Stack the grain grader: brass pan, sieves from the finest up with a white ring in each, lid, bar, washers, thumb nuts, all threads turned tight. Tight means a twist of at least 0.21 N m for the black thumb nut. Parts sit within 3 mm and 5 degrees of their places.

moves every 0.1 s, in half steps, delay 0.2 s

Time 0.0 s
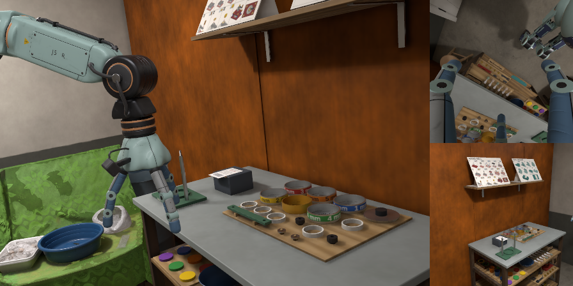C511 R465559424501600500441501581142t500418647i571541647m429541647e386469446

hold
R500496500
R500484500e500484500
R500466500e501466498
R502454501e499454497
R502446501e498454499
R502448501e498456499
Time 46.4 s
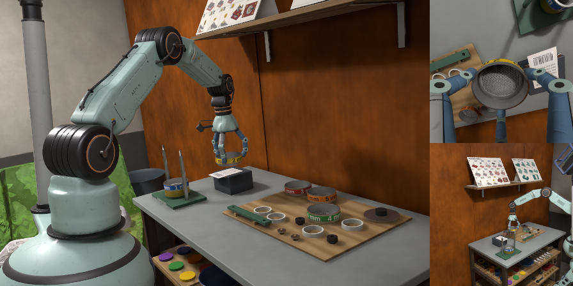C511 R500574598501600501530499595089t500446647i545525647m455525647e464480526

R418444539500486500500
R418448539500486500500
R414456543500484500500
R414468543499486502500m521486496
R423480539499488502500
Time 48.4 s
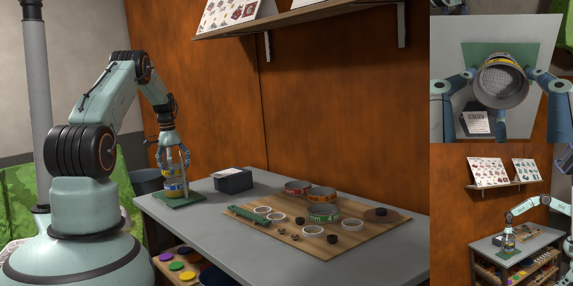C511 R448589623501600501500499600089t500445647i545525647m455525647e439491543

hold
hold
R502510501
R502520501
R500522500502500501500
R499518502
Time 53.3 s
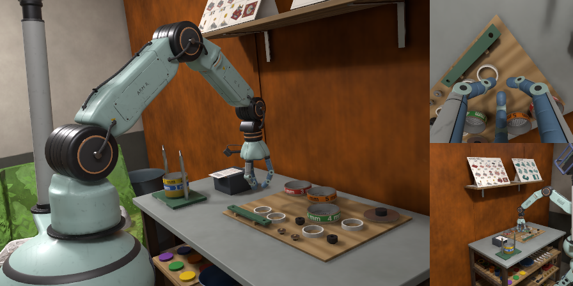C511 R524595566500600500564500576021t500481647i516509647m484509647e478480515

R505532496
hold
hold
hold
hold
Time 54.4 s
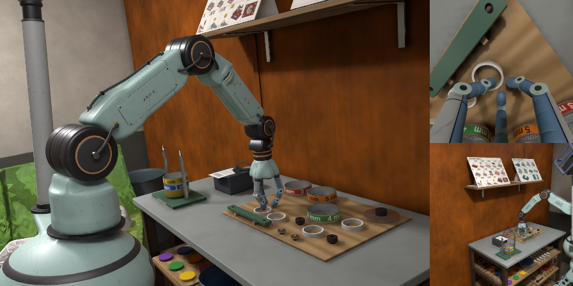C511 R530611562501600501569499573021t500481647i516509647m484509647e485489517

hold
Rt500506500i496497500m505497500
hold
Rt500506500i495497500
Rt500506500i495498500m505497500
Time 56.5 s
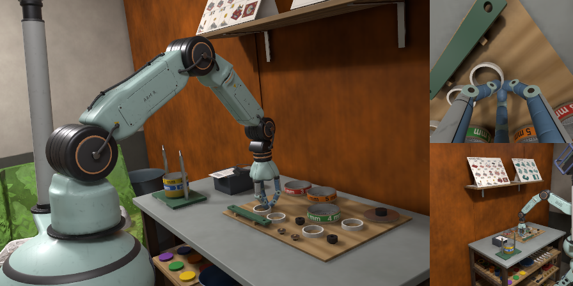C511 R530610562501600501569499573001t500491647i507505646m494505646e485489517

R444430547506500494500
R436436553507500492500i492492494m505491495
R433438559509500491500
R432440556508500493500
R434440557508500493500
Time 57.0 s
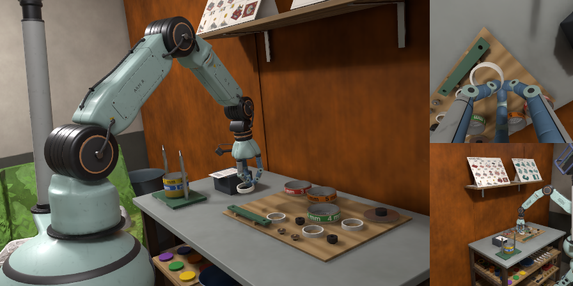C511 R516592573506600506569491572001t500491647i507505646m494505646e474476516

R433440559509498491500
R433440559509498491500t500513494m505491496
R431440558508500493500
R431440558508500493500
R433438559508500493500
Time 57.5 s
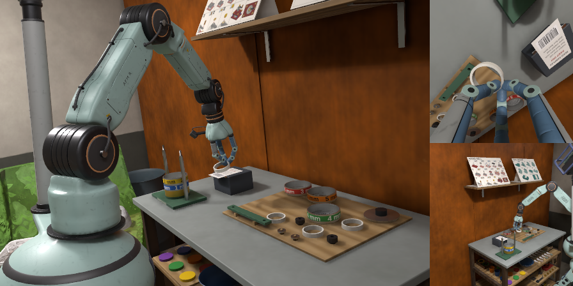C511 R498576589514598515567480571001t500491647i507505646m494505646e460466515

R433440559508500493500
R431442558509500491500t500513493i493492495m504490496
R427450560509498491500
R426458562509498491500
R432472560508500493500
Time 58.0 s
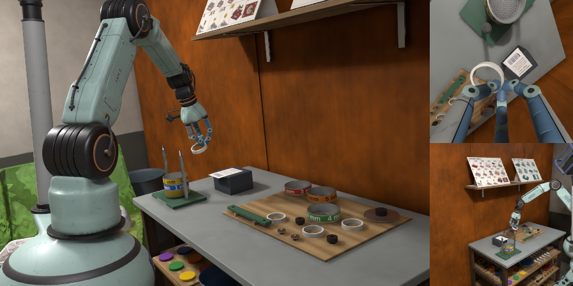C511 R481561603520595522565470570001t500491647i507505646m494505646e448461515

R437484554507500495500
R452494540507500495500
R467498530
R465508531504498497500
R456520537505498496500
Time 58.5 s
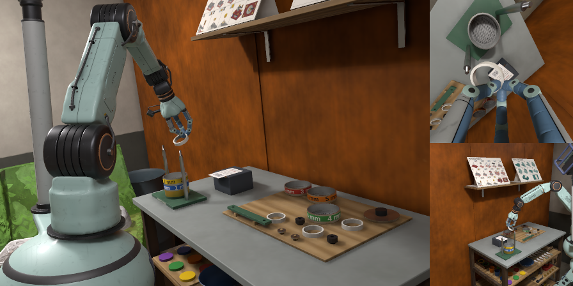C511 R463554618526592529563461567001t500491647i507505646m493504646e439462520

R456542537506500494500
R465564531505500496500
R480580516i494491495m504491496
R492586507
R497588501
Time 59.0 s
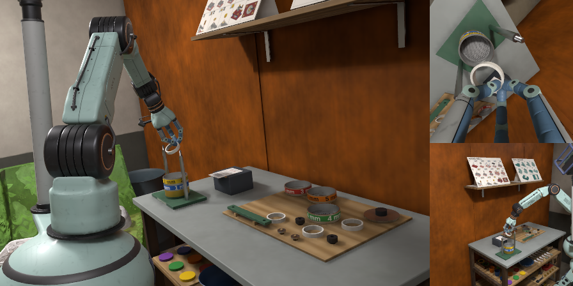C511 R453565627529590532561456566001t500491647i507505646m493504646e434469528

R500582500
R501564498
R501544498
R501522498
hold
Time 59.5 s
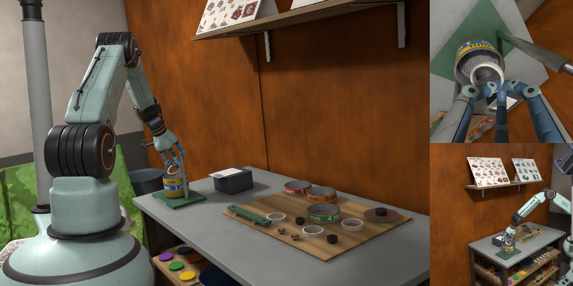C511 R452585627529590532561456566001t500491647i507505646m493504646e434478536

R500500500
hold
R500502500
R498512499
R499524497
R501532498
R500532500
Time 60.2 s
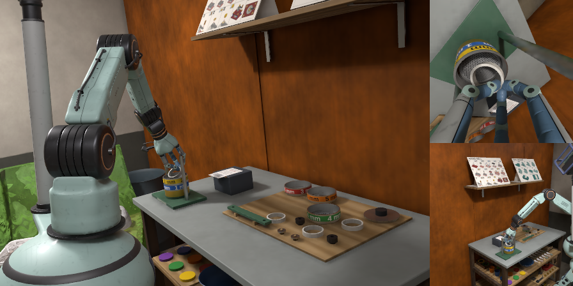C511 R452588627529590533561456566001t500491647i507505646m493504646e434480537

R500526500
R500520500
hold
R500504500
hold
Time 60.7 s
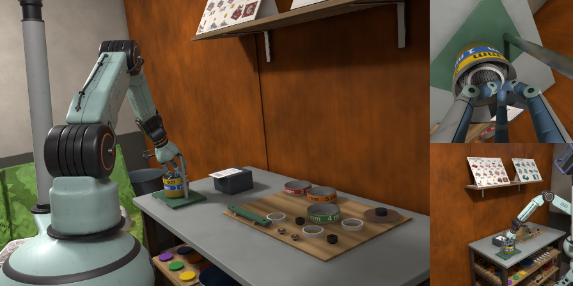C511 R452595627529590532561456566002t500491647i507505646m493505646e434484539

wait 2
R501500498t500509495i495494496m504494497
Rt500503498i499497499m501497499
Rt500499500i501500500m499500500
Rt500497500i503501500m497501500
Rt500495500i504502500m495502500
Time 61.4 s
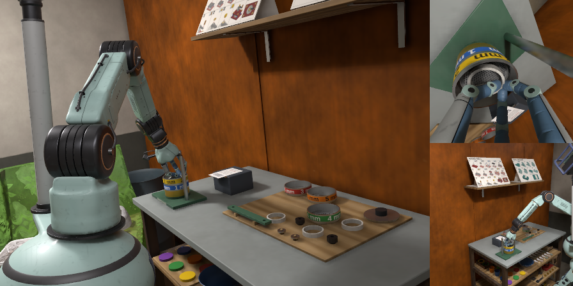C511 R452596626529590532561456566003t500491647i508506647m493506647e434484539

Rt500494500i506502500m493502500
Rt500495500
Rt500498500i502500500m497501500
R502498501m499500500
R502484501m499500500
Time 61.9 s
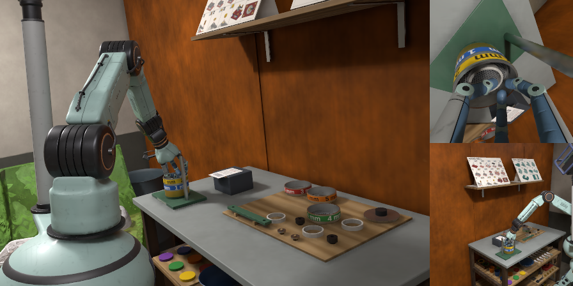C511 R452596627529590533561456566015t500484647i514508647m487508646e434484540

R500470500
R500466500
R500470500
R500482500
R500494500
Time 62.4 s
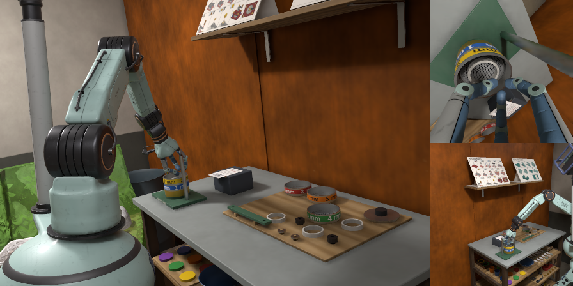C511 R452590627529590533561456566016t500484647i513508647m486508646e434481538

hold
hold
R500482500
R500458500t500498500i503501500m498501500
R504432497
R514416496t500495500i505503500m495503500
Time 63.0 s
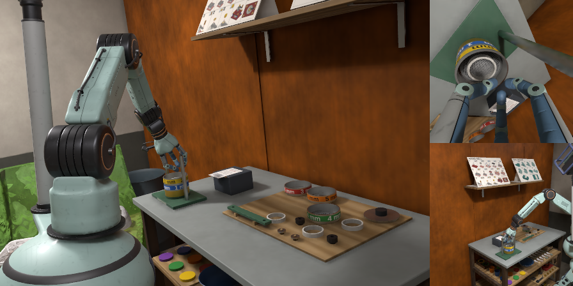C511 R452586627529590533561456566016t500484647i513508647m486508646e434479536

R535420490t500495499i504503500
R556438486499500502500t500495499i504503500m496503500
R557466484496502503500i503502500m497502500
R549486486496502503500t500496500i504502500m496502500
R543498490
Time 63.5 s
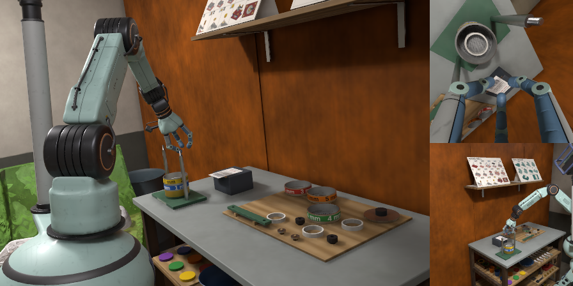C511 R461567624528590532562457566028t500478646i519511646m481511646e437470528

R546502487499500502500t500494500i505503500m495503500
R564506481496500503500
R584510474495502504500t500494500i505503500m495503500
R595518471495502504500t500495500i505503500m495503500
R598522472495502504500t500494500i506503500m494503500
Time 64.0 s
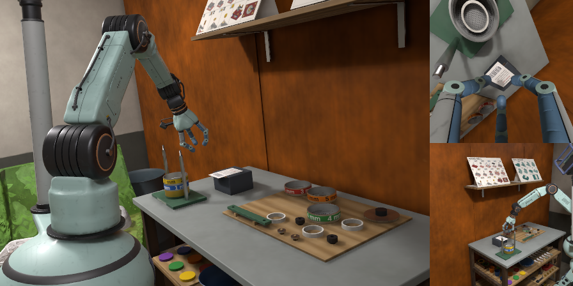C511 R476567620527592530563460567041t500471646i524514647m476514646e444469526

R598526472495500504500t500494500i506503500m494503500
R596530471496500503500t500494500i505503500m495503500
R596532471496502503500t500494500i506504500m494503500
R596530471495502504500t500495500i505503500m495503500
R596532471495502504500t500493500i506504500m493504500
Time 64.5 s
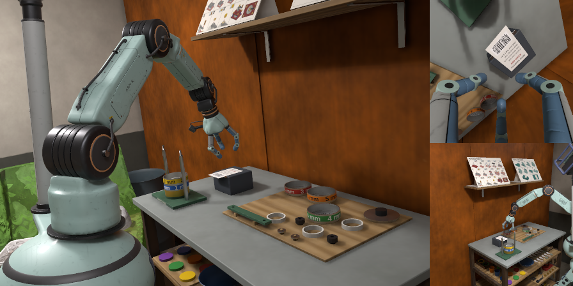C511 R502574612523594526565465568059t500462646i532518647m468518647e457474525

R596532471496502503500i505503500
R596532471496502503500t500492500i507504500m493504500
R598530472496500503500t500495500
R596532471496500503500t500492500i507504500m493504500
R597532470495502504500t500495500
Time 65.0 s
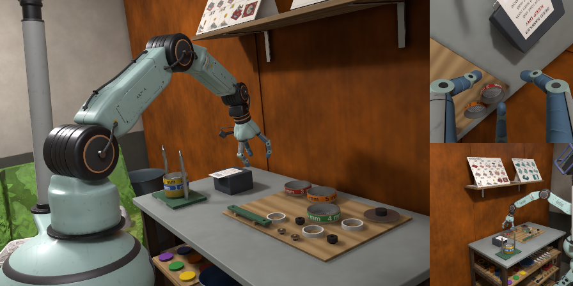C511 R526582606520596522567470568075t500454646i539523647m461523647e471485526

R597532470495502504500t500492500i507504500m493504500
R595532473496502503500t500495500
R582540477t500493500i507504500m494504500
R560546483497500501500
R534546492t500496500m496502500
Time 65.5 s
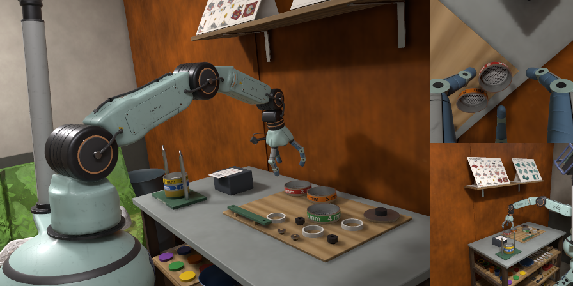C511 R554591597516597517569476568097t500444646i548528647m451528647e486506525

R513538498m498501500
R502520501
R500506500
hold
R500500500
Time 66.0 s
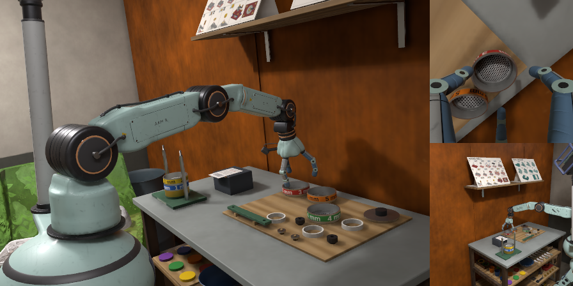C511 R561600596516597516569477569106t500439646i552530647m448530647e491522525

R497500501
R485500494497500505500
R470500483491502511500
R455500475485502515500
R446500470484500516500
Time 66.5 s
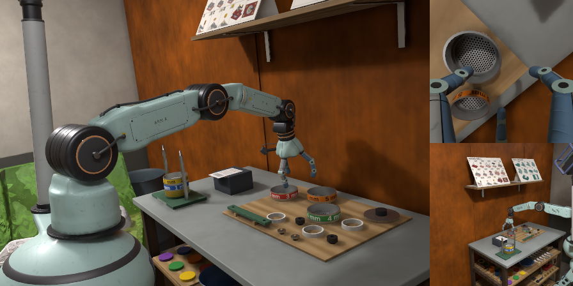C511 R558601594514598514570480569106t500439646i552530647m447530647e491520525

R453500474485500515500
R467500481489500512500
R483502490
R495500497
hold
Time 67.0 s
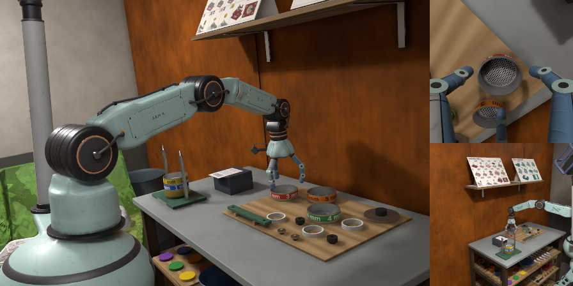C511 R547601588502600502571497570106t500439646i552530647m447530647e489515526

hold
R502520501
R502540501
R500546500
R500534500
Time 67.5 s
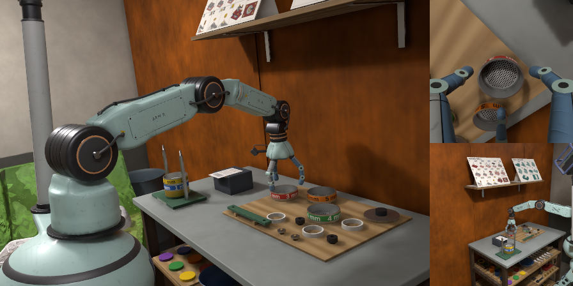C511 R547604588502600502571497570106t500439646i552530647m447530647e489515526

R500520500
hold
hold
Rt500507500i495497500m505497500
Ri491495500m509495500
hold
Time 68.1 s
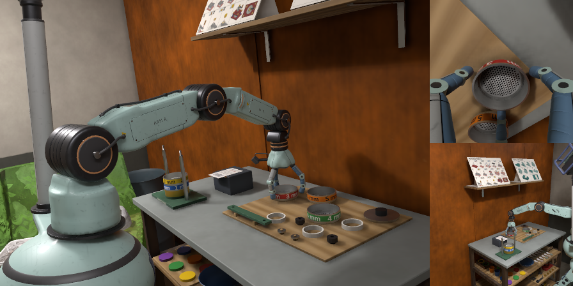C511 R547610588502600502571497570106t500439646i552530647m447530647e489521526

Rt500502500i496497500m504498500
Rt500500501i496497500m504497500
Rt500509500i484491498m516491498
Rt500519499i473485495m527485495
Rt500523497i470484493m530483493
hold
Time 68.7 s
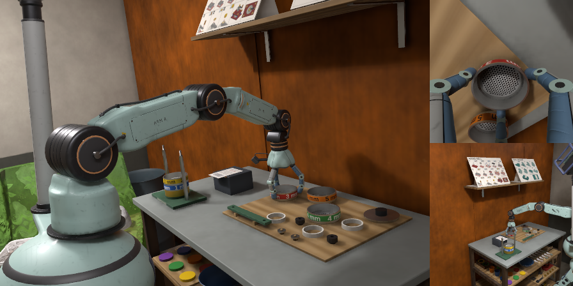C511 R547610588502600502571497570091t500445647i545525647m454526647e489520526

Rt500521497i472485494m528485494
Rt500519498i474486495m527485495
Rt500518498i475486495m525486495
Rt500517498i476487495
R500496500m524486496
R500478500i477487496
R495458502
R475438509499494502500t500516499m523487496
R449428517499488502500i477488496
R428430526500484500500
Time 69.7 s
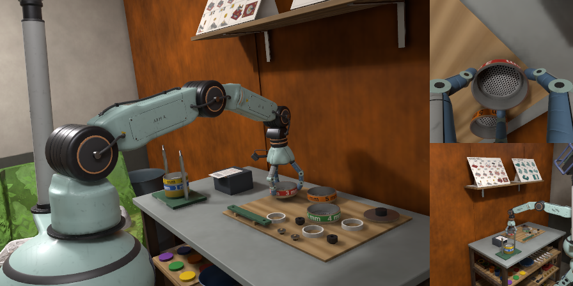C511 R547606588502600502571497570090t500446647i545525647m455526647e489517526

R413440532500480500500
R410446534499478502500
R407444535499478502500
R408446533500478500500
R411448532500478500500
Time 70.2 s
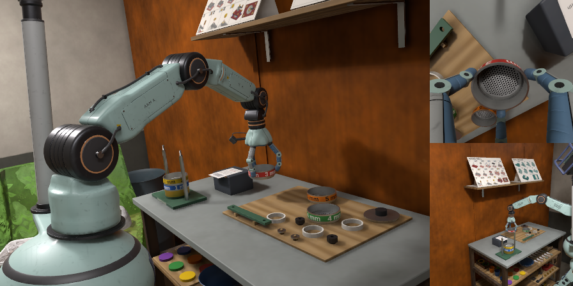C511 R527589595501600502559497580090t500446647i545525647m455525647e478497528

R410446534499478502500
R410446534499478502500
R410446534500478500500
R410446534500478500500
R408448533499478502500
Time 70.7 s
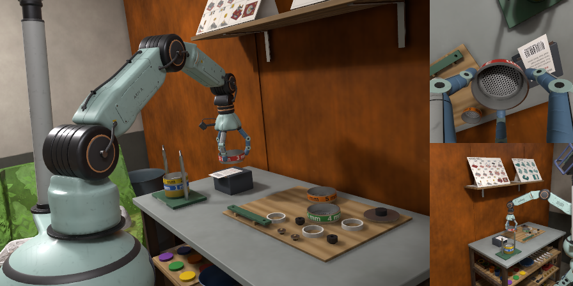C511 R502574604501600502541498591090t500446647i545525647m455525647e464484529

R407450535499478502500
R406458537500478500500
R404466536502478501500
R416478531502480501500
R430488527500484500500
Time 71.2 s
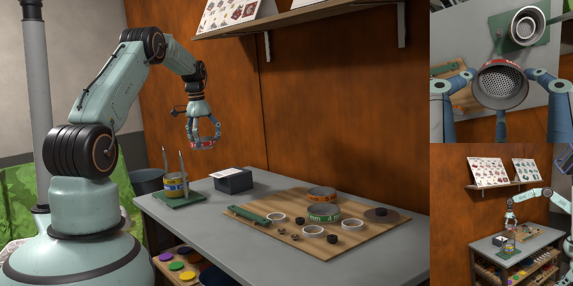C511 R479562612501600502524498597090t500446647i545525647m455525647e452478531

R448496519499490502500
R460502514499492502500
R453514517500490500500
R442532522500488500500
R448554519502488501500
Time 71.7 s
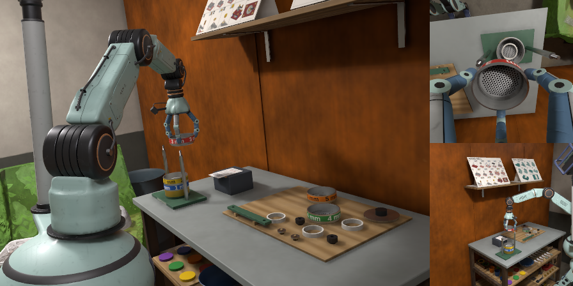C511 R459558619500600502508498600090t500446647i545525647m455525647e444478534

R465574513502492501500
R484584505
R495582502
R500566500
R501546498
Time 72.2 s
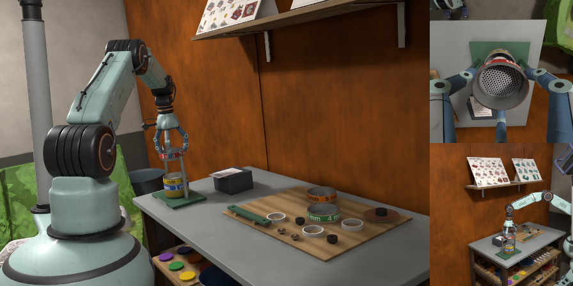C511 R448574623500600503500497600090t500446647i545525647m455525647e439485539

R501522498
Rt500517498i478487496m523486496
hold
hold
R500510500
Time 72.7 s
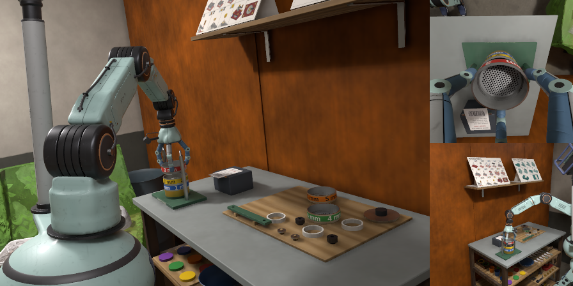C511 R448584623500600503500497600090t500446647i545525647m454525647e440489541

R500520500
R500522500
R500518500
R500516500
R500514500
hold
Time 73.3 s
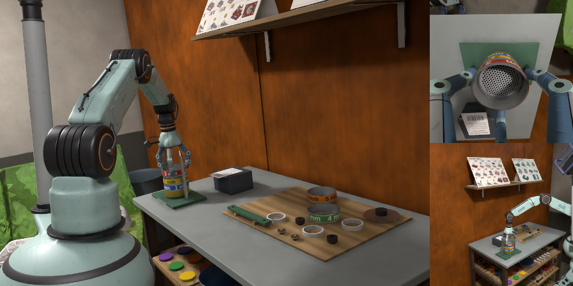C511 R448589623500600503500497600090t500446647i545525647m454525647e440491542

hold
R500502500t500512499i483490498m517489498
Rt500504500i494497500m506496500
Rt500499500i501501500m499501500
Rt500497500i503502500m497502500
Rt500495500i504503500m496503500
Rt500494500i507504500m494504500
Rt500497500i505503500m496503500
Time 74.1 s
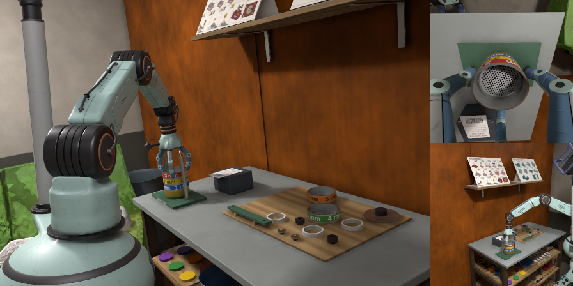C511 R448590623500600503500497600094t500443646i547526647m453526647e440492543

Rt500499500i503502500
R500496500t500501500
R500480500t500501500
R500456500
R500428500
